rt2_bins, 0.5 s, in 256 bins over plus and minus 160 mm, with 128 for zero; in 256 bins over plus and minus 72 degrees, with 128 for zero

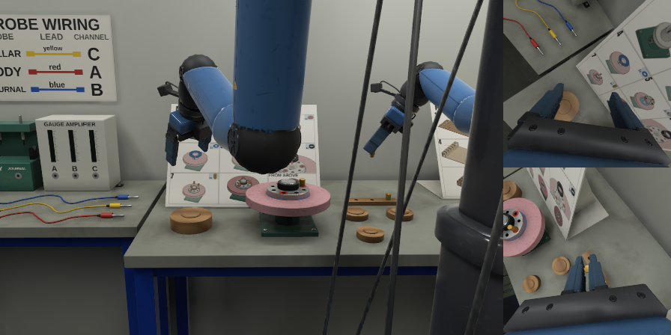R 545 -175 164, 30 46 -83, 84 -54 0, 12. L 530 311 173, 54 11 -84, 51 -83 22, 84. Base. Camera -420 346 379, 95 -19 -25, -20 -98 1

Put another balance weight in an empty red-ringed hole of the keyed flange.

0 97 192 131 123 131 162 235 128 128 128 128 128 128 27 128 128 128
